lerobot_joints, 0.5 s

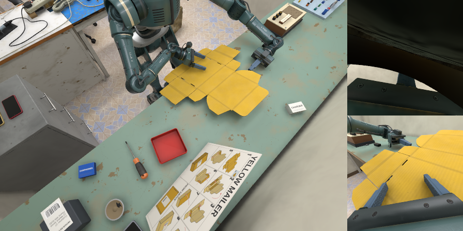R joints 53 27 -103 128 -23 -67 71, 356 65 819, 72 60 -35, 68 -71 18, 96. L joints 61 31 -61 28 -38 92 -100, 581 218 833, 1 -97 -23, 99 3 -10, 0. Torso joints 314. Base. Camera 744 -514 1576, -30 26 -92, 67 74 -2
{"right_j1.pos": 52.8, "right_j2.pos": 26.9, "right_j3.pos": -103.3, "right_j4.pos": 127.9, "right_j5.pos": -22.5, "right_j6.pos": -67.0, "right_j7.pos": 71.2, "right_grip.pos": 87, "left_j1.pos": 61.5, "left_j2.pos": 30.8, "left_j3.pos": -60.9, "left_j4.pos": 28.0, "left_j5.pos": -37.6, "left_j6.pos": 91.7, "left_j7.pos": -99.9, "left_grip.pos": 0, "t1.pos": 314.1, "forward.pos": 0.0, "left.pos": 0.0, "turn_left.pos": 0.0}

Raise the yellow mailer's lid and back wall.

{"right_j1.pos": 51.6, "right_j2.pos": 26.1, "right_j3.pos": -105.8, "right_j4.pos": 125.3, "right_j5.pos": -29.0, "right_j6.pos": -68.4, "right_j7.pos": 71.0, "right_grip.pos": 87, "left_j1.pos": 58.5, "left_j2.pos": 30.6, "left_j3.pos": -61.1, "left_j4.pos": 43.0, "left_j5.pos": -38.5, "left_j6.pos": 78.8, "left_j7.pos": -93.9, "left_grip.pos": 0, "t1.pos": 313.7, "forward.pos": 0.0, "left.pos": 0.0, "turn_left.pos": 0.0}
